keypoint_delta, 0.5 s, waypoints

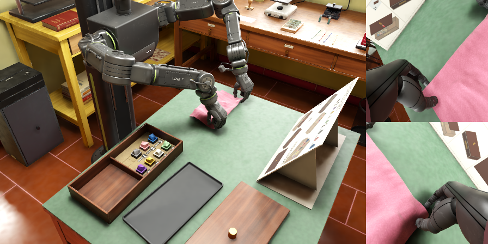R 119 794 928, -22 97 10, 89 24 -38, 14, tips 13 22 105, 12 59 104, 5 36 62, -8 35 55, -18 33 49. L 239 794 1101, -17 97 18, -66 -24 71, 12, tips 13 -22 104, 13 -56 105, 5 -36 62, -9 -34 55, -18 -33 50. Base. Camera 1630, 0 64 77, 100 0 0

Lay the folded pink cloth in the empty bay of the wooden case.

R505466507498505493535505489t500488500i500510501m500500500r500500500l500500501 L488465499504504505523505470t500513500i500487500m500500500r500500500l501500500 B500500500
